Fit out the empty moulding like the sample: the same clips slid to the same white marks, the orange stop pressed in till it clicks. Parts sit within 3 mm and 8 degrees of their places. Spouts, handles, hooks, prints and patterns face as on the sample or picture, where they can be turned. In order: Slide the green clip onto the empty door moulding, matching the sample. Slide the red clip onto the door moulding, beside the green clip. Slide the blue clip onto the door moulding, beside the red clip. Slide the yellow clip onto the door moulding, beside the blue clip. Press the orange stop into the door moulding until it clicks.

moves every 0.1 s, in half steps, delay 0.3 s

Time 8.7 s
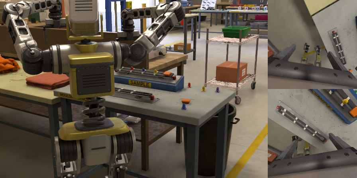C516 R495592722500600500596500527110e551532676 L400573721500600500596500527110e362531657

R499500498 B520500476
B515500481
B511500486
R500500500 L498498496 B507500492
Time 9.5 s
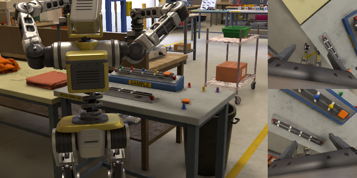C516 R506592731500600500599500513110e555532678 L411573743500600500599500513110e366531687

hold
hold
R503498501
R507496505501504502500
R516492509504508503500
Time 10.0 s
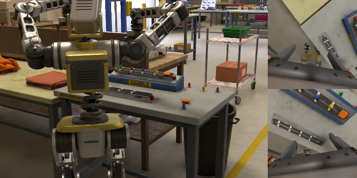C516 R506592731500600500599500513110e555532678 L411573742500600500599500513110e366531687

R524488512506510503500
R531484515507512505500e514504479
R540480520508516507500e514504475
R547476520509520509500e519510472
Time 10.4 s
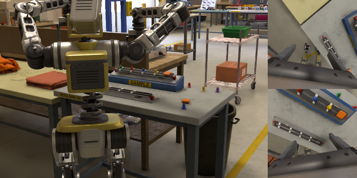C516 R509590732498600503600502508110e557533677 L411573743500600500599500513110e366531687

R556476520510522511500e524516469
R563476521511524512500e526520468
R570478522510524515500e527526465
R576480519510526515500e527532465
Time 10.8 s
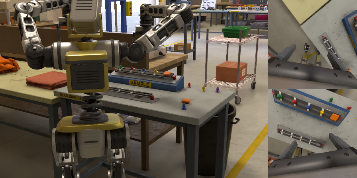C516 R517586736493599509600507497110e560535672 L411573743500600500599500513110e366531687

R581484516511528517500e527536465
R583488515512528519500e528542467
R583496513511528521500e526546473
R581506512508528523500e525552478
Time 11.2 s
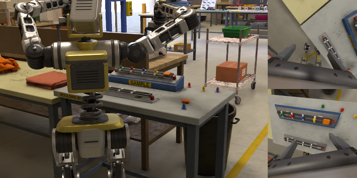C516 R533581741484597519596520479110e566540665 L411573743500600500599500513110e366531687

R579514513506526524500e522558486
R573524514506524524500e519560492
R565532516506522524500e515562499
R553540519504518525500e511564508
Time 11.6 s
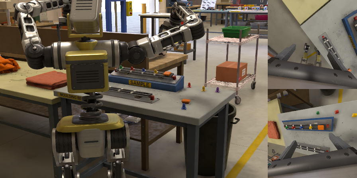C516 R553582744471591531582540460110e573554658 L411573742500600500599500513110e366531687

R540546524501514524500e507562517
R527550531500512525500e502558530
R513550538499510523500e496556536
R500548543497506520500e491550543 Le500498500
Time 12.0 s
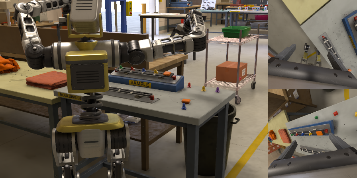C516 R565590748459583539567556451110e576568660 L411573742500600500599500513110e366531687

R488542549498504517500e488540549
R477536555499500514500e483534561
R469532557497496511500e477522564
R464522555496496505500e475508565
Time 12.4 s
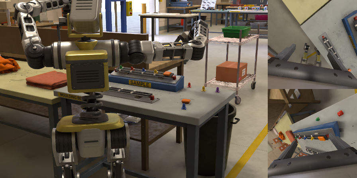C516 R566600757449576540554565447110e574579669 L411573742500600500599500513110e366531687

R459512555496494500500e470502563
R455504553496492497500e469490561
R458498549497492495500e469482557
R461488546499492489500e468476555
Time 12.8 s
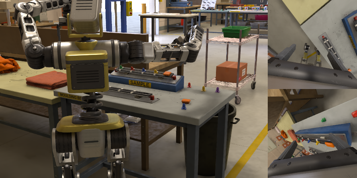C516 R558605769443575535553566447110e568582683 L411573742500600500599500513110e366531687

R465482541499492485500e467472549
R470478534497490481500e465464545 Le500498500
R481480524496488475500e465460541
R490482515493486470500e465460532
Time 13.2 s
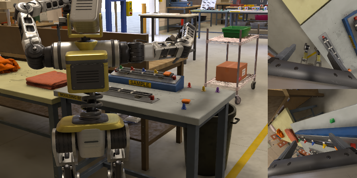C516 R550604778446578531560561449110e563579693 L411573742500600500599500513110e366531687

R499484503491486466500e469464527
R508488494490484464500e474468520
R517494484488484464500e480470517
R521494480484484465500e478472514
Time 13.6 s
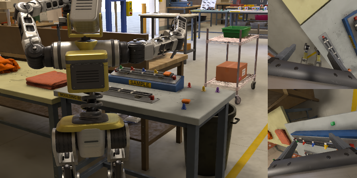C516 R546600783460589522575546453110e555570701 L411573743500600500599500513110e366530687

R523492479485486467500e482476514
R522492482486488473500
R518492484489490479500
R516492487491492482500
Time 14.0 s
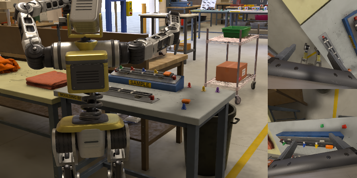C516 R550598780483598510590519460110e550564705 L411573742500600500599500513110e366531687

R509494491493496488500
R504496495497498495500
R504500498
hold
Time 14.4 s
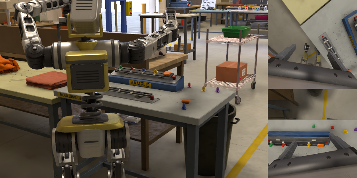C516 R554596776499600501594502465110e547561707 L411573742500600500599500513110e366530687

hold
hold
R500516500499500498492 L486500496
R500538500499502498472 L468500490
R500564500 L442500485
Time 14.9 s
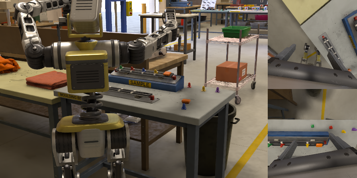C516 R554596776500600500594500466110e547560707 L411573742500600500599500513110e366530687

R497586499500504500478 L424500479
R499600498 L410500475
R500606500499504503481 L405498473
R500604500501504502500 L407500474e443512456
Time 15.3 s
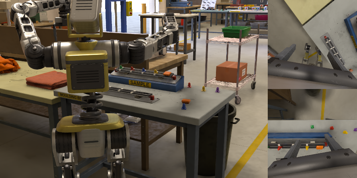C516 R554606776501600500594499465067e550567705 L402573740500600500599500513110e357532683

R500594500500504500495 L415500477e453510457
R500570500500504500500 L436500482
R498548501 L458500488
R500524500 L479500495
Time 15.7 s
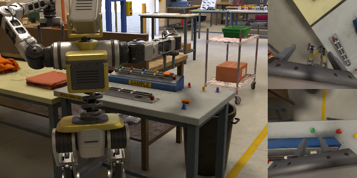C516 R554629776500600500592500462036e552576704 L382573734500600500599500513110e344535673

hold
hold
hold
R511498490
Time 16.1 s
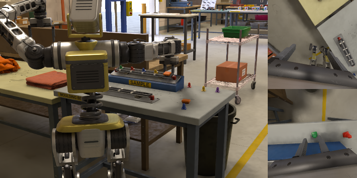C516 R554638776500600499592500461036e552578704 L374573732500600500599500513110e341536670

R523496479500498500500
R535492463
R542494455500496500500
R537500463
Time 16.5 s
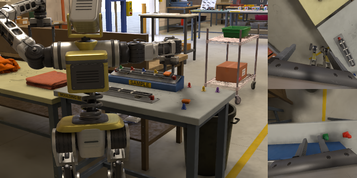C516 R555637775500600500592500461036e553578703 L374573732500600500599500513110e341536670

R525508475500498500500
R511508487
hold
hold
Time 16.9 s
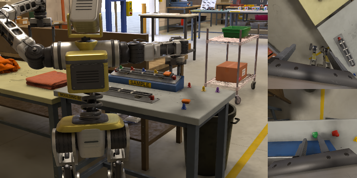C516 R564637766500600500593500463036e562578694 L374573732500600500599500513110e341536670

hold
R498512501500502500500
R500526500500506500500
R500532500
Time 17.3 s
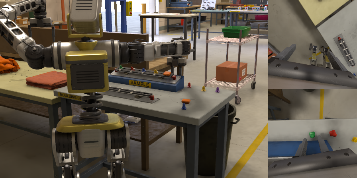C516 R564638765500600500593500463036e562578693 L374573732500600500599500513110e341536670

R500530500
R500522500
R500512500
R500504500
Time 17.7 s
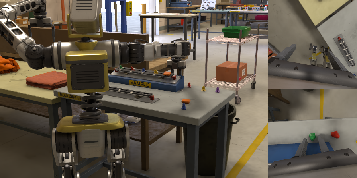C516 R564643765500600500592500461036e562579694 L374573732500600500599500513110e341536670

hold
R500500500500502500464
hold
R500500500500500500500
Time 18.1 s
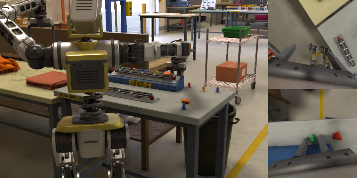C516 R564645765500600500592500461036e561580694 L374573732500600500599500513110e341536670

hold
R500498500
R500486500
R500470500
R500450500e504478498
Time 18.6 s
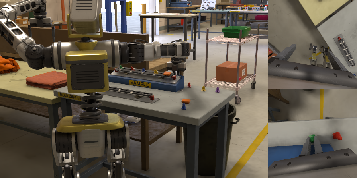C516 R564645765500600500592500460013e561581694 L374573732500600500599500513110e341536670

R500434500e504472498
R500426500
R500428500
R500444500
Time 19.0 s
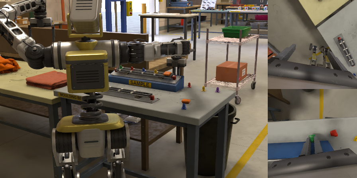C516 R564635765500600500592500460013e562576693 L374573732500600500599500513110e341536670

R500462500
R500482500
hold
hold
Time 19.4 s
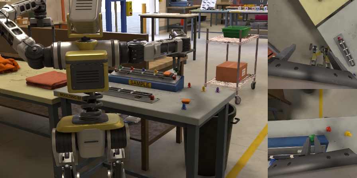C516 R564623765500600500592500460013e562573693 L374573732500600500599500513110e341536670

B500500499
B499500489
B497500472
R504500498 L503500501 B496500455
R505500497 B495500447
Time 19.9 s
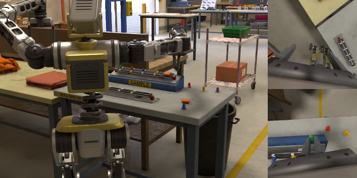C516 R565622765500600500592500460013e562572693 L374573732500600500599500513110e341536671

L503500501 B495500448
B496500458
B498500476
R496500502
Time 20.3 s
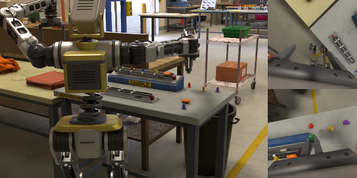C516 R583622746500600500585500448013e569572678 L390573740500600500600500500110e347536682

R496500505 L496500500
hold
hold
L502500499
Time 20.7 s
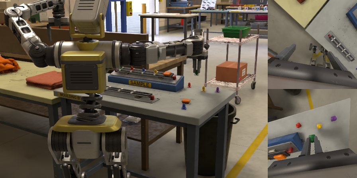C516 R589622737500600500582500443013e573572666 L397573742500600500600500493110e352536689

hold
hold
R486502491 L485500501
R468504483 L467500502
R447506472 L460500501
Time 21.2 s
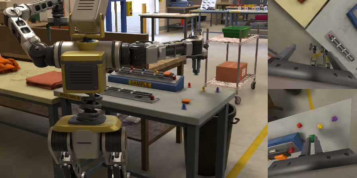C516 R589622737500600500582500443013e573572667 L396573742500600500600500494110e351536688

R429508460 L462500502
R417512453 L479500502
R409512451499498503500
R407512447 L500500500
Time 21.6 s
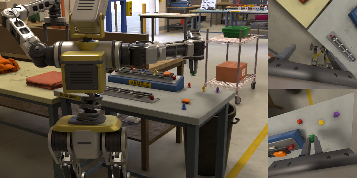C516 R583623734501600500582499443013e575573662 L391573742500600500600500493110e349537687

R407512447
R407514447
R408514449500498500500
R408512449
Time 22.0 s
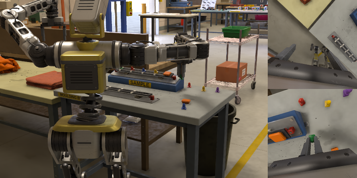C516 R564625723500600500582500443013e578574652 L388573743500600500600500493110e347538686

R408512449
R408514449
R408514449
R411514452e495498530
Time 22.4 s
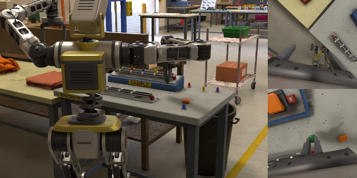C516 R541628710501600501583500444013e579575649 L388573743500600500600500494110e347538686

R421516458498498501500e493498538
R443518469e493502531
R467518481e495502521
R485510492e497502508
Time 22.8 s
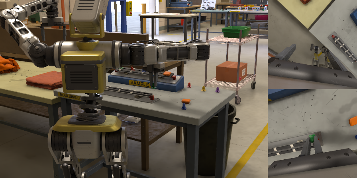C516 R522631699501600500583500444013e577575655 L388573743500600500600500493110e347538686

hold
R500500500
hold
hold
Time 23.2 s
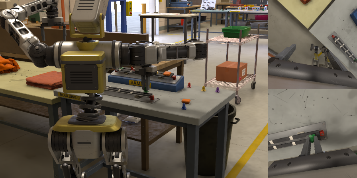C516 R515634696500600500583500445013e577576658 L388573743500600500600500494110e347538686

R500506500
R500512500
R499516498
R500514500
R500512500
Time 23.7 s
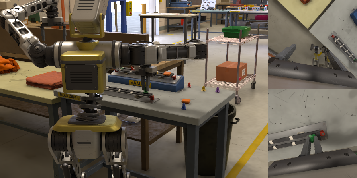C516 R516635696500600500583499445013e576576658 L388573743500600500600500494110e347538686

R498510501
R493506504
R489502508
R487502509
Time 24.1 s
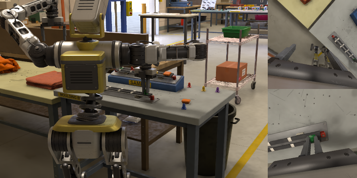C516 R515638696500600500583500445013e576577658 L388573743500600500600500494110e347538686

R489502508
R492502506
hold
R496502502
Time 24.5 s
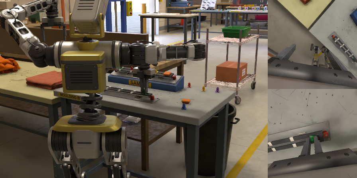C516 R513638697501600499583499445013e575578661 L388573743500600500600500494110e347538686

hold
R495502503
R487502509
R475502518
R457500530
R442500540
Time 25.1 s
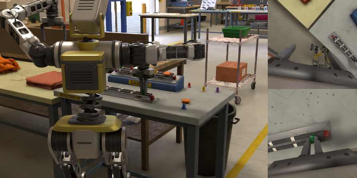C516 R512638698501600499583499445013e574578663 L388573742500600500600500494110e347538686

R430500548e453500579
R423500552e445496581
R421500553 Le502498499
R421500553
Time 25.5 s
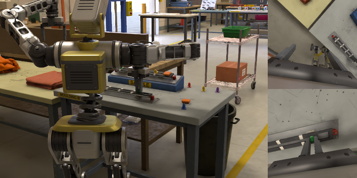C516 R505638703501600499583498445013e569579673 L388573743500600500600500494110e347538686

R420500554
R420500554
R420500554
R420500554
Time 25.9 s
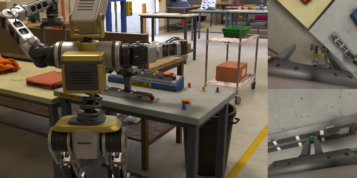C516 R489638713502600499583498445013e556577690 L388573743500600500600500493110e348538686

R421500555
R421500555
R420500554
R421500553
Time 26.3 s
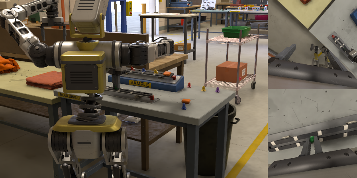C516 R473638724502600499583498445013e540578701 L388573742500600500600500494110e347538686

R427500550
R433500544
R449500536
R466500525
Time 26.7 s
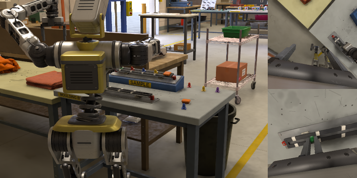C516 R457638734501600499583498445013e522579707 L388573743500600500600500494110e347538686

R482500514
R492500506
hold
hold
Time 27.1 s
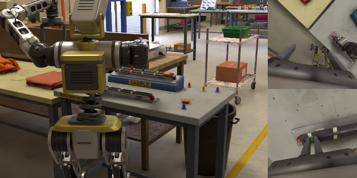C516 R446638742501600499583499445013e509579709 L388573742500600500600500494110e347538686

R498500501501500502523
hold
hold
hold
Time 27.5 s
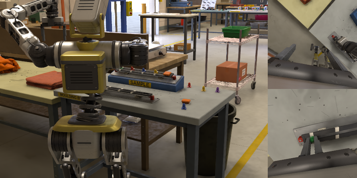C516 R445638742501600499583499445013e509579709 L388573743500600500600500494110e347538686

R501498502
R501484502
R503466501
R518448500500508500500
R538440503500518500500
